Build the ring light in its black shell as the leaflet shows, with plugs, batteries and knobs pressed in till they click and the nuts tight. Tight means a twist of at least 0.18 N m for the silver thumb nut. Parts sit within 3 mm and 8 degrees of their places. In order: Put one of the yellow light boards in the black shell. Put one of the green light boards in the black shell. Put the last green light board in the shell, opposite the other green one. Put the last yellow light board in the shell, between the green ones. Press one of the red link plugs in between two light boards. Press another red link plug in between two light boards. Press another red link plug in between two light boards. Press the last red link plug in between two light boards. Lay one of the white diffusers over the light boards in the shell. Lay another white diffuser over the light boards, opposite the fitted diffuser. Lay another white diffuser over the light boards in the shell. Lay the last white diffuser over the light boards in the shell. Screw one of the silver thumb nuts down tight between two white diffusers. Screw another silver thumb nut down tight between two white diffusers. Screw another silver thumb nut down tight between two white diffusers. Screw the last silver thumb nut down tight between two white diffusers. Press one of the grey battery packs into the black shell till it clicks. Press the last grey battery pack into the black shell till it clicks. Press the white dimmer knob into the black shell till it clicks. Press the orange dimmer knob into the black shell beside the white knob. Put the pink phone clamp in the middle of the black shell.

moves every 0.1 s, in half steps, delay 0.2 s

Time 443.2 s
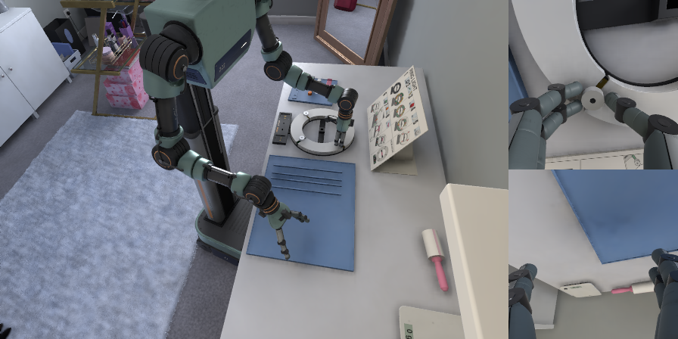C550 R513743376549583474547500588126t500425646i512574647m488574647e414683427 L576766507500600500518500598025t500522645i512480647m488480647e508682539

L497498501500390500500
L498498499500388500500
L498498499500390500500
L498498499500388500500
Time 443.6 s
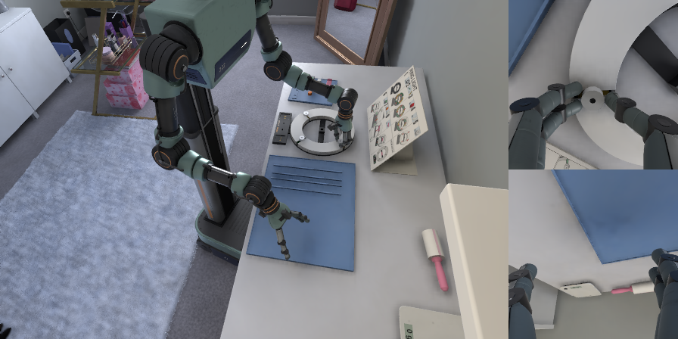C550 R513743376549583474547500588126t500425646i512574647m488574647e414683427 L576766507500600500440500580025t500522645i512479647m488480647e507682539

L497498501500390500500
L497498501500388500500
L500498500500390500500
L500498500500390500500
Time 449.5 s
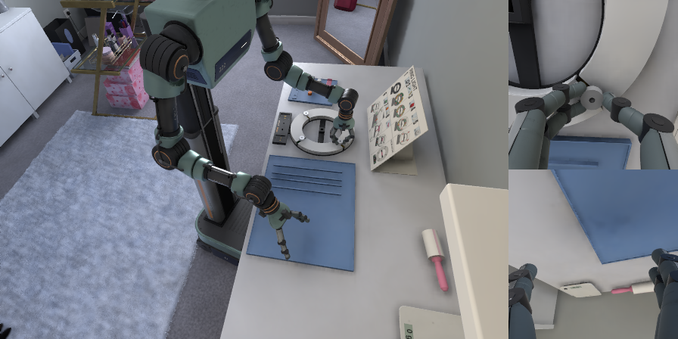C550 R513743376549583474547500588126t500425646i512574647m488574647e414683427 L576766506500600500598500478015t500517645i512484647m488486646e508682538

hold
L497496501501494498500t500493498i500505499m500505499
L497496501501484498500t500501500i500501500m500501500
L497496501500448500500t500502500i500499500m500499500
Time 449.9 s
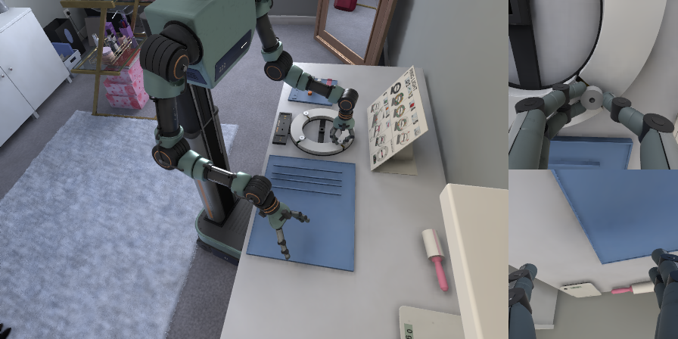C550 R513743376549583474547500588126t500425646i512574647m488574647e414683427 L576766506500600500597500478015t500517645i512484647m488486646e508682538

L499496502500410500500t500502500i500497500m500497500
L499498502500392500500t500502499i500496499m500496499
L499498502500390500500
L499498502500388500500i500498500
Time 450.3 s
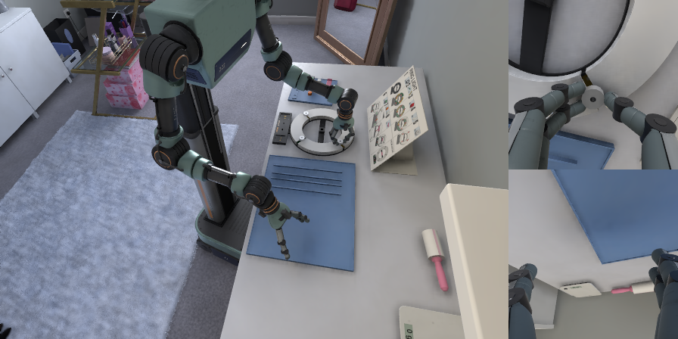C550 R513743376549583474547500588126t500425646i512574647m488574647e414683427 L576766506500600500597500524021t500521646i512482647m488483647e508682538

L499498502500390500500m500498500
L498498504500388500500
L496498503500386500500
L497498501500390500500
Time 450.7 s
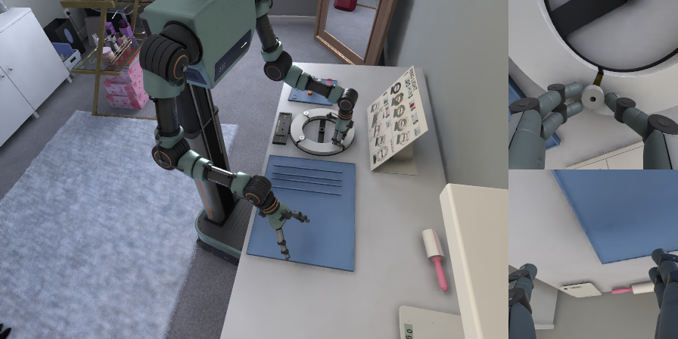C550 R513743376549583474547500588126t500425646i512574647m488574647e414683427 L576766507500600500557500582024t500522645i512480647m488481646e508682538

L498500499500388500500
L497498501500390500500
L497498501500390500500
L497498501500388500500
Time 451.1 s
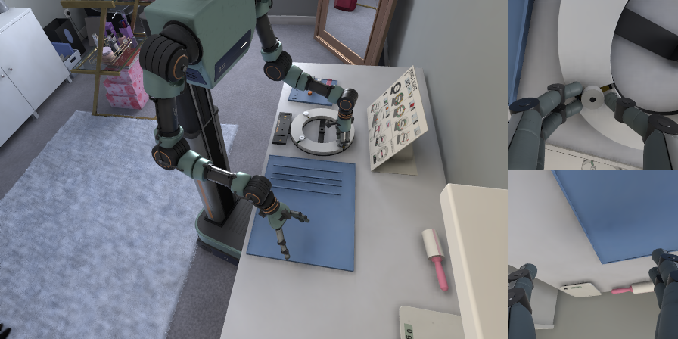C550 R513743376549583474547500588126t500425646i512574647m488574647e414683427 L576766507500600500477500597025t500522645i512479647m488480646e508682538

L498498499500388500500
L498498499501388498500
L498498499501388498500
L498498499498388499500
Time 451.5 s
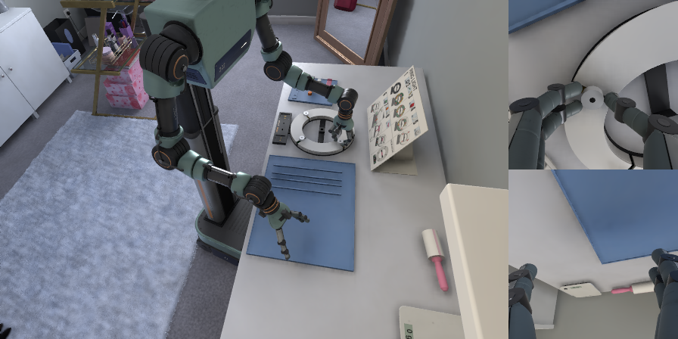C550 R513743376549583474547500588126t500425646i512574647m488574647e414683427 L576766507499600500413499549025t500522645i512479647m488480646e507682538

L498498499498390499500
L499498502500388500500
L499498502500390500500
L500498500500390500500
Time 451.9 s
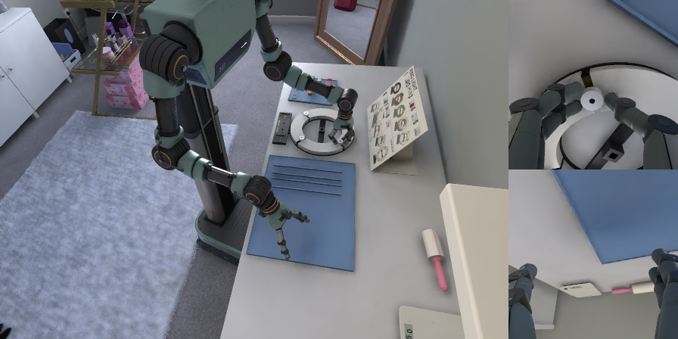C550 R513743376549583474547500588126t500425646i512574647m488574647e414683427 L576766506500600500409500458025t500522645i512479647m488480646e507682538

L500498500500390500500
L500498500500388500500
L500498500500388500500
L500498500501390498500
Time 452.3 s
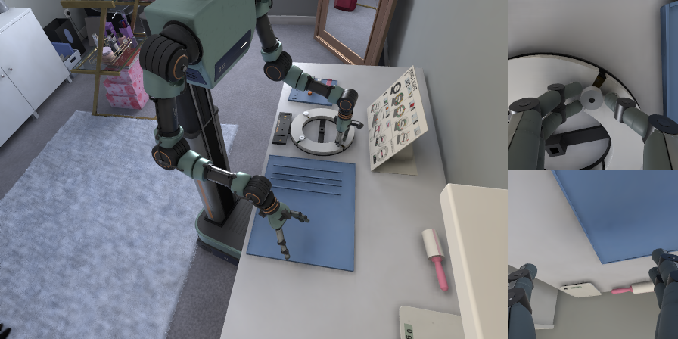C550 R513743376549583474547500588126t500425646i512574647m488574647e414683427 L576766506500600500469500405025t500522645i512479647m488480646e508682538

L499498502501386498500
L499500502500388500500
L499498502500396500500
L499498502500436500500
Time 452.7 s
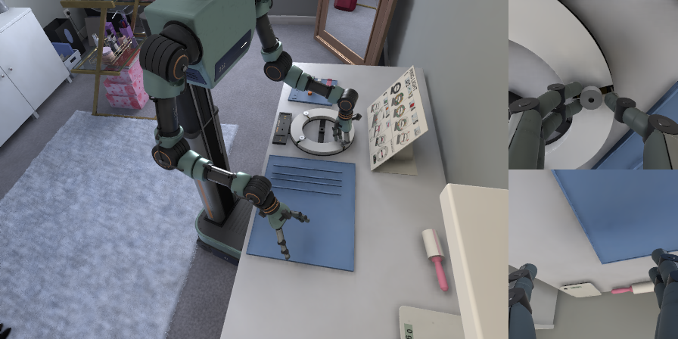C550 R513743376549583474547500588126t500425646i512574647m488574647e414683427 L576766506500600500549500413025t500522645i512479647m488480646e508682538

L497498501500476500500
hold
hold
Lt500497501i500505500m500503501
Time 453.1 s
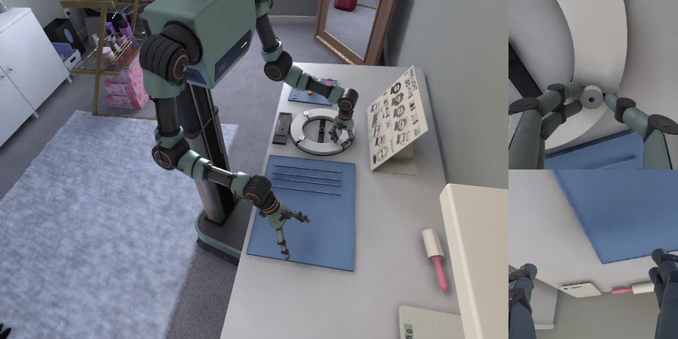C550 R513743376549583474547500588126t500425646i512574647m488574647e414683427 L576766506500600500579500439025t500522645i512479647m488480646e508682538

Lt500496501i500506500m500504501
Lt500495500m500504500
Lt500499500i500501500m500506500
L499500502500504500500t500498499i500502499m500501499
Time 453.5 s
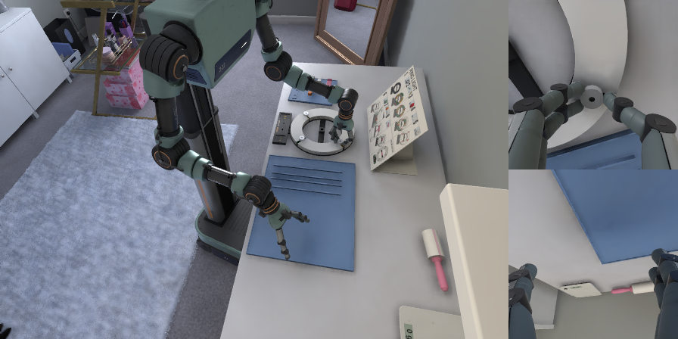C550 R513743376549583474547500588126t500425646i512574647m488574647e414683427 L576766506500600500579500439019t500519646i512483647m488483647e508682538

L500500500500522500500t500493498i500506498m500504499
L500498500500546500500t500488496i500510497m500507497
L498498499498578499500t500485494i500513495m500510496
L497498501498604499500
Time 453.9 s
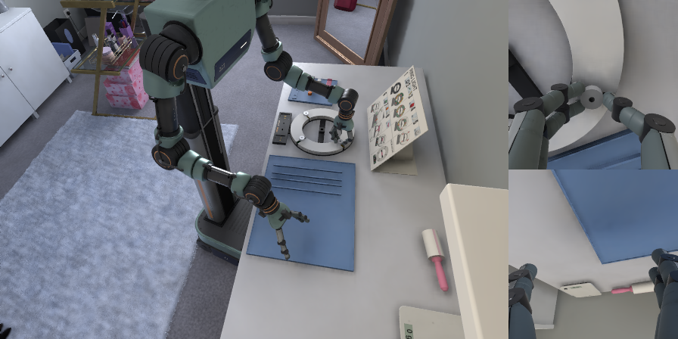C550 R513743376549583474547500588126t500425646i512574647m488574647e414683427 L576766506500600500572500430018t500518646i512483647m488484647e508682538

L497498501500614500500t500487495
L497498501500616500500
L497498501500618500500m500509497
L499498502500618500500
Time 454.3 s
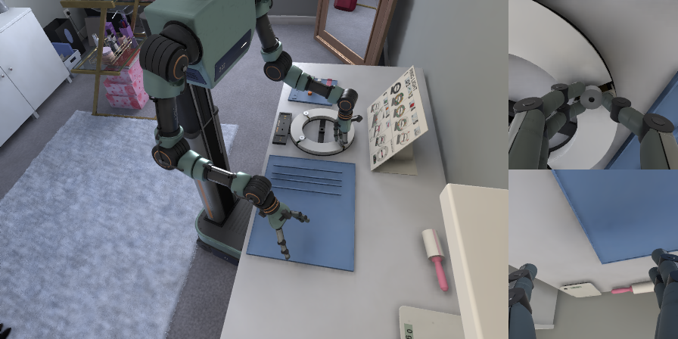C550 R513743376549583474547500588126t500425646i512574647m488574647e414683427 L576766506500600500504500400016t500517645i512483647m488485646e507682538

L499498502500616500500
L499498502500618500500
L500498500498616499500
L500498500498616499500
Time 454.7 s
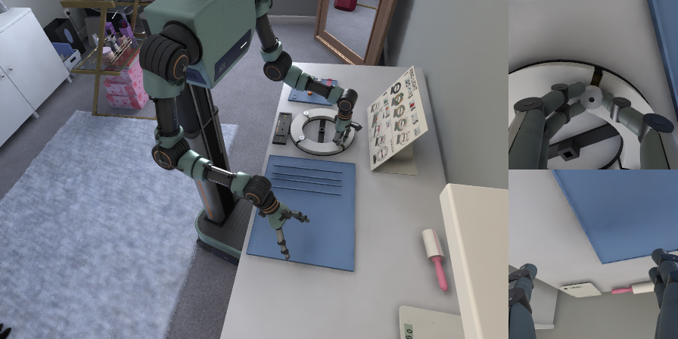C550 R513743376549583474547500588126t500425646i512574647m488574647e414683427 L576766506500600500419500441016t500517645i512483647m488485646e507682538

L500498500500618500500
L500498500500618500500
L498498499500618500500
L498498499500616500500
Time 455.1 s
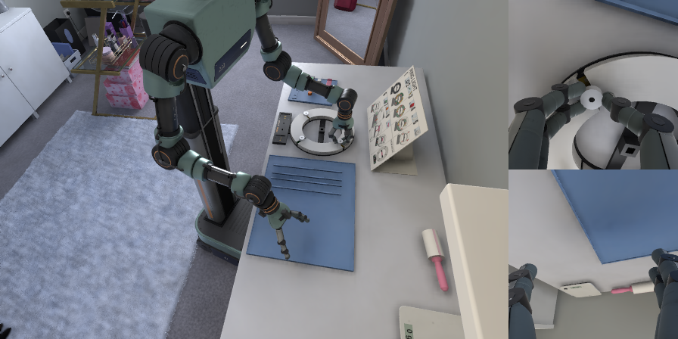C550 R513743376549583474547500588126t500425646i512574647m488574647e414683427 L576766507500600500401500513016t500517646i512483647m488485646e507682539

L498498499500618500500
L498498499500618500500
L498498499500618500500
L498498499500618500500
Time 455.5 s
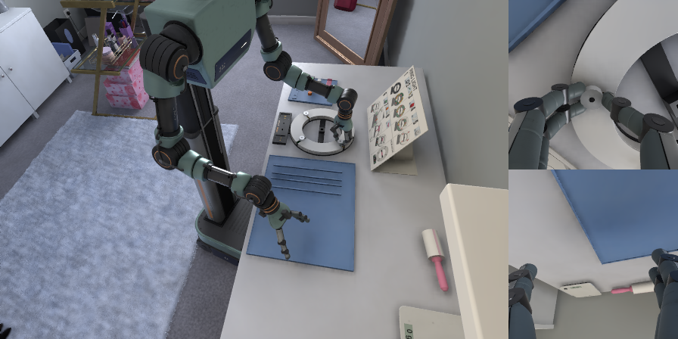C550 R513743376549583474547500588126t500425646i512574647m488574647e414683427 L576766507500600500455500589016t500517646i512483647m488485646e507682539

L498498499500616500500
L498498499500616500500
L498498499500616500500
L498498499500618500500
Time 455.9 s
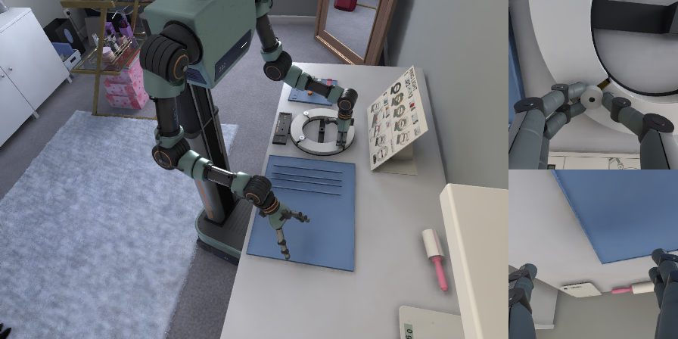C550 R513743376549583474547500588126t500425646i512574647m488574647e414683427 L576766507500600500529500596016t500517646i512483647m488485646e507682539

L498498499500618500500
L496498498500616500500
L496498498500616500500
L498498499500610500500
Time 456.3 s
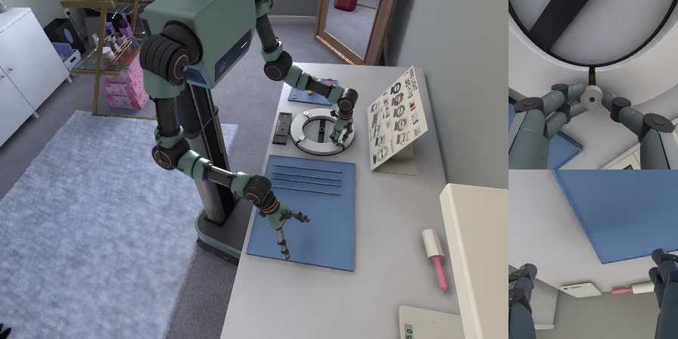C550 R513743376549583474547500588126t500425646i512574647m488574647e414683427 L576766507500600500592500539016t500517646i512483647m488485646e508682539

L498498499500568500500
L497498501500524500500
hold
hold
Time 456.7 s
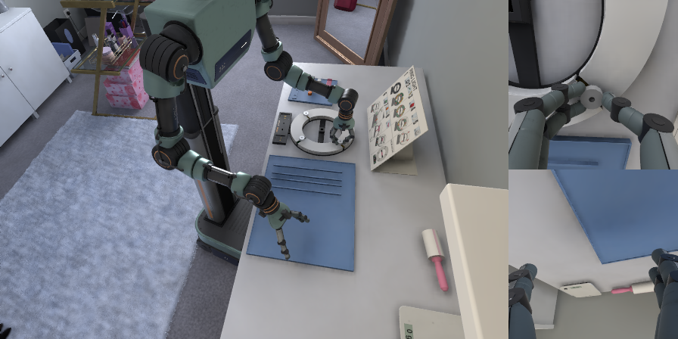C550 R513743376549583474547500588126t500425646i512574647m488574647e414683427 L576766506500600500597500477016t500517646i512483647m488485646e508682538

L497498501500496500500t500490496i500510497m500506498
L497498501500484500500t500497499i500503499m500502499
L497498501500446500500t500501500i500499500m500499500
L499498502500408500500t500502500i500498500m500498500
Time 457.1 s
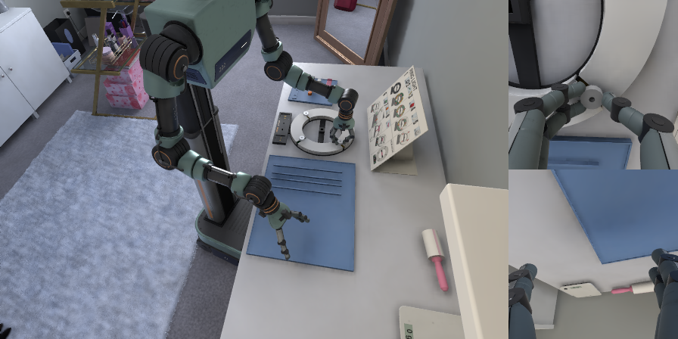C550 R513743376549583474547500588126t500425646i512574647m488574647e414683427 L576766506500600500598500482017t500518646i512483647m488485646e508682538

L499498502500392500500t500503500i500496500m500497500
L498500504500388500500
L498498504500388500500i500498500m500498500
L499498502500388500500m500498500
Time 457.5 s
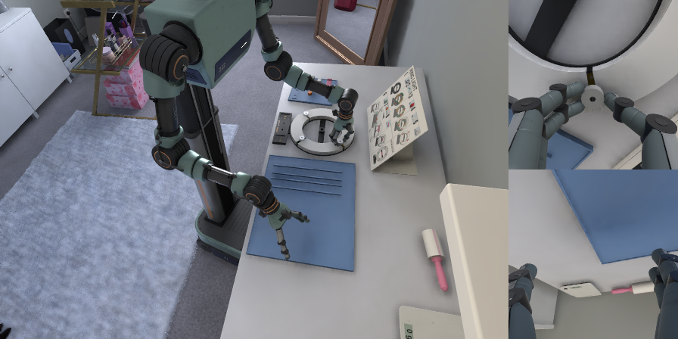C550 R513743376549583474547500588126t500425646i512574647m488574647e414683427 L576766506500600500589500545022t500521646i512481647m488482646e508682538

L497498501500388500500
L497498501500384500500
L497498501500388500500
L497498501500388500500
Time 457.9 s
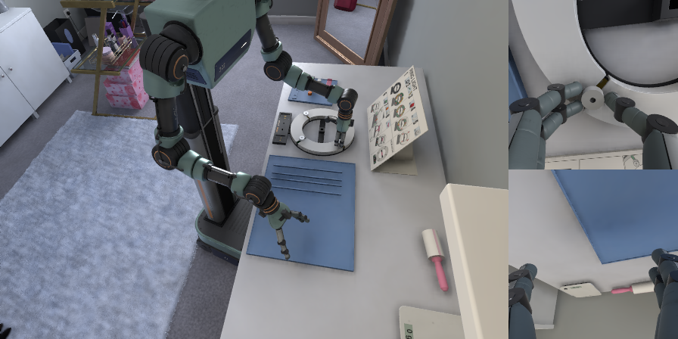C550 R513743376549583474547500588126t500425646i512574647m488574647e414683427 L576766507500600500526500597025t500522646i512479647m488480646e508682539

L497498501500388500500
L497498501500388500500
L498498499500388500500
L498498499500388500500
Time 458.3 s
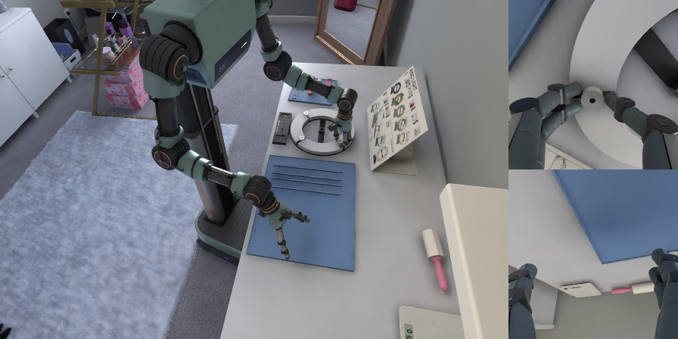C550 R513743376549583474547500588126t500425646i512574647m488574647e414683427 L576766507500600500445500584025t500522646i512479647m488480646e507682539

L500498500500388500500
L499498502500388500500
L497498501500384500500
L498498499501388498500
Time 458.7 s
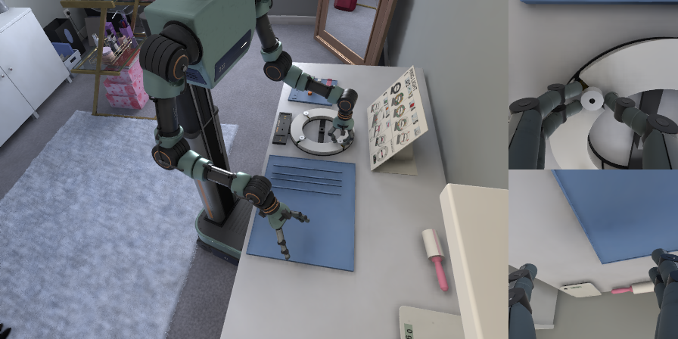C550 R513743376549583474547500588126t500425646i512574647m488574647e414683427 L576766506500600500401500515025t500522646i512479647m488480646e507682538

L498498499501386498500
L500498500498386499500
L500498500498388499500
L500498500500386500500
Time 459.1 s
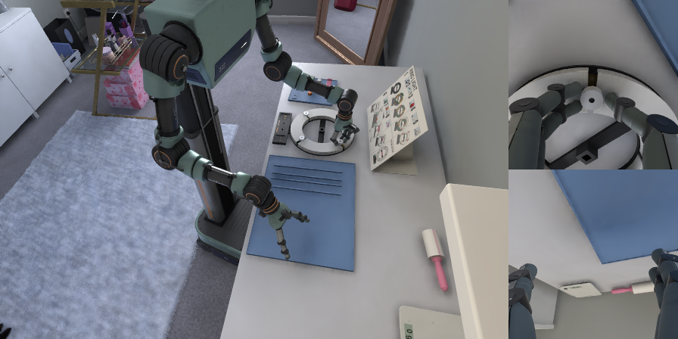C550 R513743376549583474547500588126t500425646i512574647m488574647e414683427 L576766506500600500430500429025t500522646i512479647m488480646e507682538

L500498500500386500500
L499498502500386500500
L499498502500390500500
L499498502500426500500
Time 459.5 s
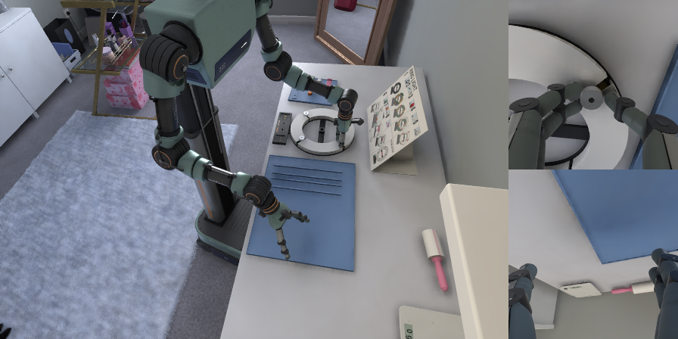C550 R513743376549583474547500588126t500425646i512574647m488574647e414683427 L576766506500600500508500400025t500522646i512479647m488480646e507682538

L500498500500468500500
hold
hold
Lt500496500i500503500m500502501
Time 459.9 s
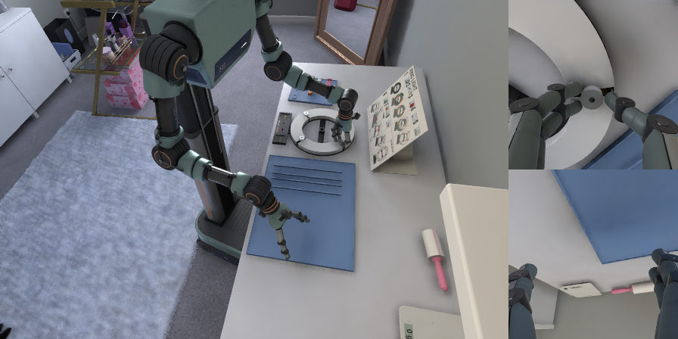C550 R513743376549583474547500588126t500425646i512574647m488574647e414683427 L576766506500600500540500408025t500522646i512479647m488480646e508682538

Lt500494500i500506500m500504501
Lt500494500m500505500
Lt500494500i500506500m500506500
Lt500495498i500504498m500504498
Lt500485493i500511495m500512495
Lt500476487i500519491m500519491
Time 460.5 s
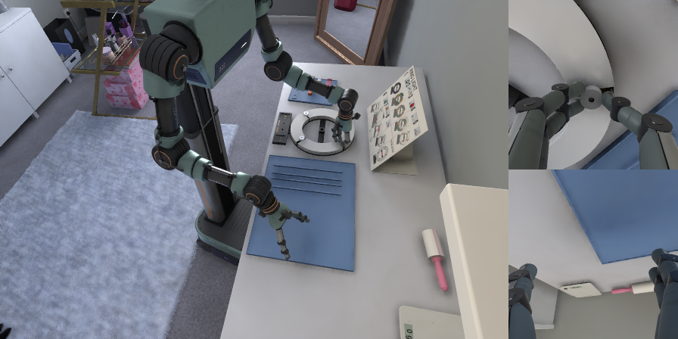C550 R513743376549583474547500588126t500425646i512574647m488574647e414683427 L576766506500600500540500408017t500517647i512483648m488483648e508682538

Lt500472485i500521491m500521491
Li500521491
L496498503500510500500t500474486
L496498503500526500500
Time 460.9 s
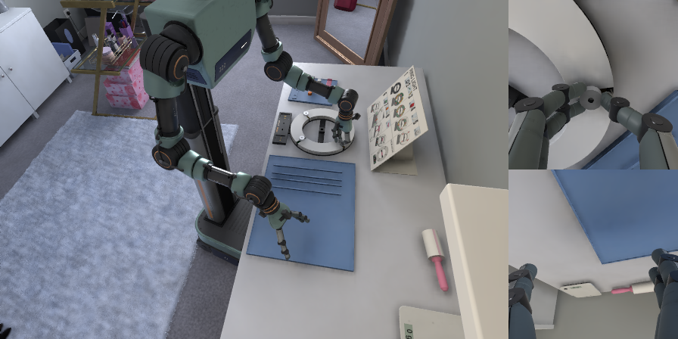C550 R513743376549583474547500588126t500425646i512574647m488574647e414683427 L576766506500600500540500408013t500515645i512485646m488485646e508682538

L496498503500552500500
L497498501500576500500
L497496501500590500500
L496496503500594500500
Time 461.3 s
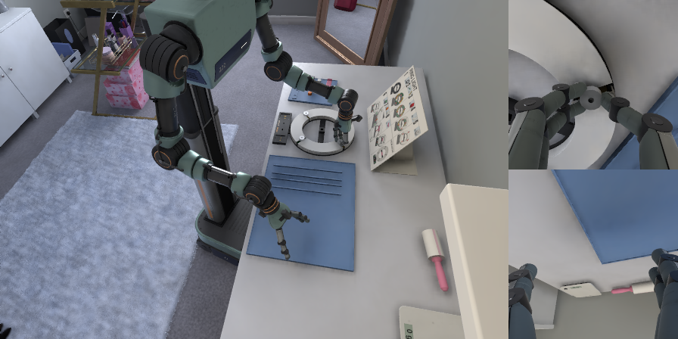C550 R513743376549583474547500588126t500425646i512574647m488574647e414683427 L576766506500600500505500400013t500515645i512485646m488485646e508682538

L496498503500594500500
L499496502500592500500
L499496502498592499500
L499496502498594499500
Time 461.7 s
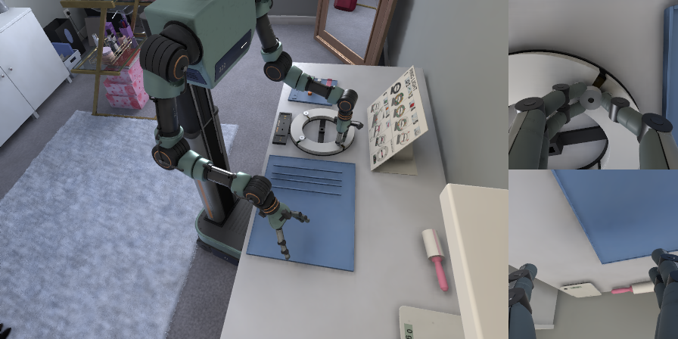C550 R513743376549583474547500588126t500425646i512574647m488574647e414683427 L576766506500600501440500420013t500515645i512485646m488485646e507682538

L499496502500594500500
L499496502500592500500
L499496502500594500500
L500496500500594500500
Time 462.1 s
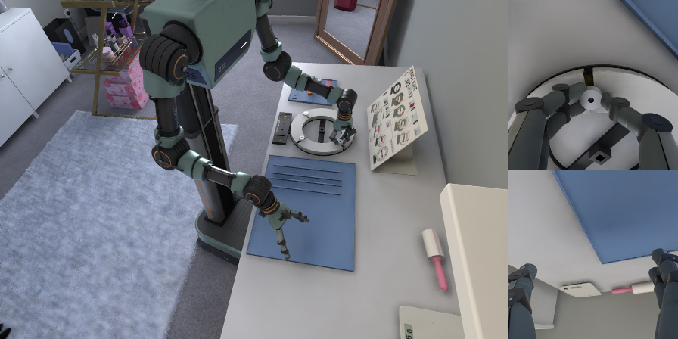C550 R513743376549583474547500588126t500425646i512574647m488574647e414683427 L575766506500600500405500470013t500515645i512485646m488485646e507683538

L500496500500594500500
L500496500500594500500
L500496500500592500500
L500496500500594500500
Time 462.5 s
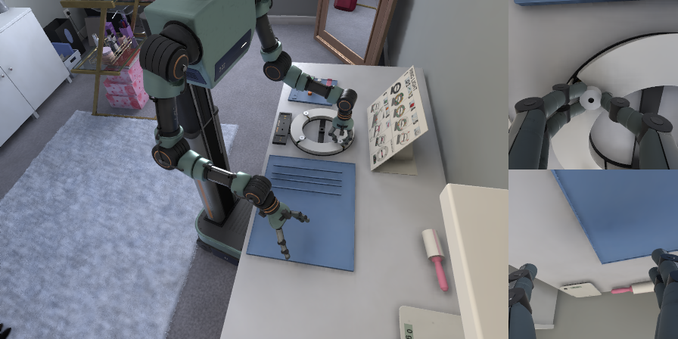C550 R513743376549583474547500588126t500425646i512574647m488574647e414683427 L576766507500600500411500546013t500515645i512485646m488485646e507683539

L500496500500594500500
L501496498500592500500
L499496497500578500500
L499496497500560500500
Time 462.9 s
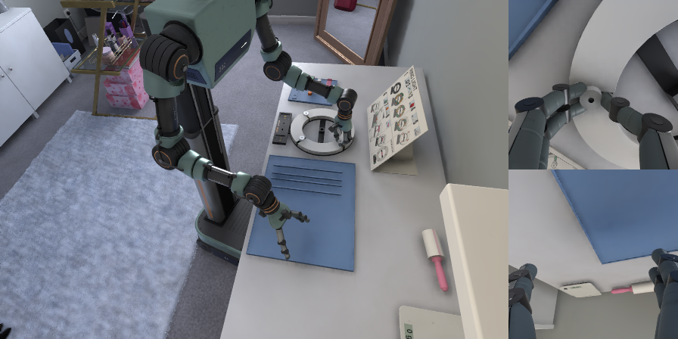C550 R513743376549583474547500588126t500425646i512574647m488574647e414683427 L576766507500600500460500592013t500515645i512485646m488485646e507682539

L499496497500550500500
L499496497500546500500
L497496496500546500500
L496496498499546502500
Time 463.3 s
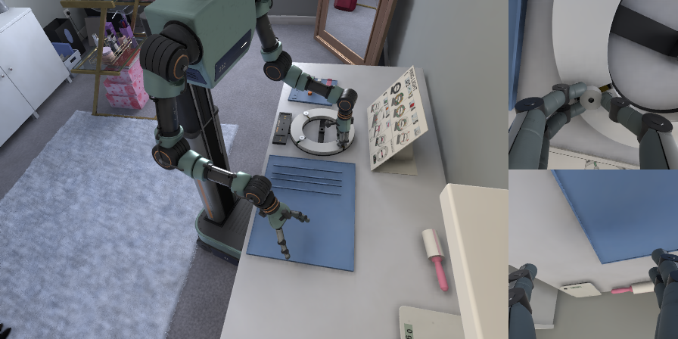C550 R513743376549583474547500588126t500425646i512574647m488574647e414683427 L576766507500600500496500600013t500515645i512485646m488485646e507682539

L496496498499546502500
L498496499500544500500
L498496499500536500500
L496496498500526500500
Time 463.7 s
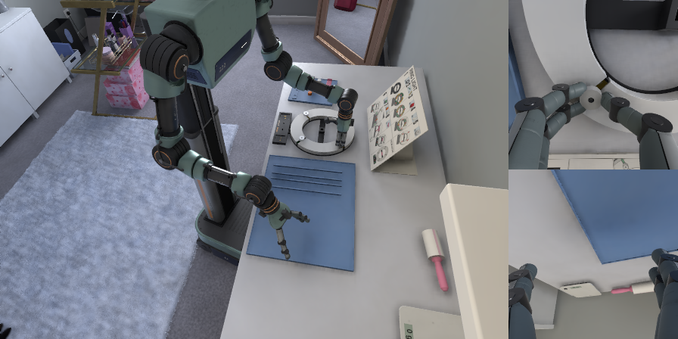C550 R513743376549583474547500588126t500425646i512574647m488574647e414683427 L576766507500600500532500595013t500515645i512484646m488485646e508682539

L496496498500518500500
L497498501500496500500
L499498502
hold
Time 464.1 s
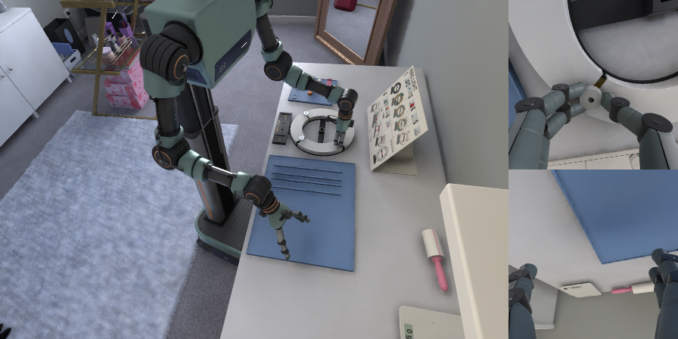C550 R513743376549583474547500588126t500425646i512574647m488574647e414683427 L576766507500600500541500591013t500515645i512484646m488485646e508682539

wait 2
Lt500482492i500515494m500513495
Lt500496498i500504499m500503499
Lt500501500i500499500m500499500
Lt500502500i500498500m500498500
Lt500503500i500497500m500497500
Lt500505500i500495500m500495500
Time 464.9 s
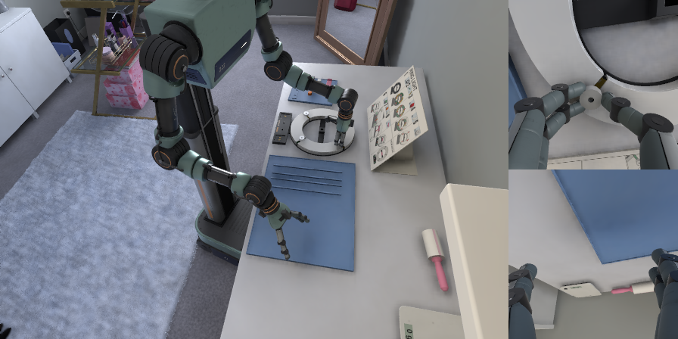C550 R513743376549583474547500588126t500425646i512574647m488574647e414683427 L576766507500600500539500592016t500517645i512483647m488484647e508682539

L497498501t500506500i500494500m500494500
Li500496500m500494500
Li500499500m500498500
hold
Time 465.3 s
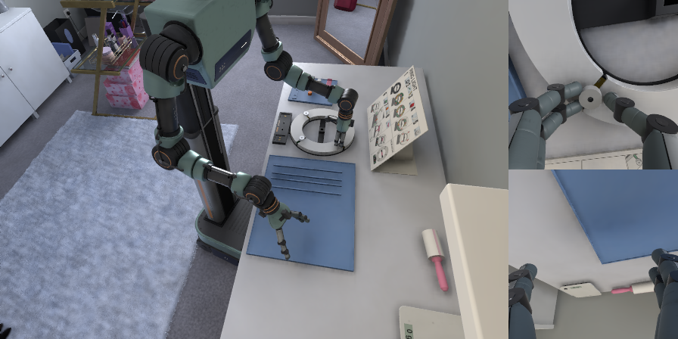C550 R513743376549583474547500588126t500425646i512574647m488574647e414683427 L576766507500600500540500592026t500522645i512478647m488479647e508682539

L499496502
L499488502
L499476502
L498458504500498500500
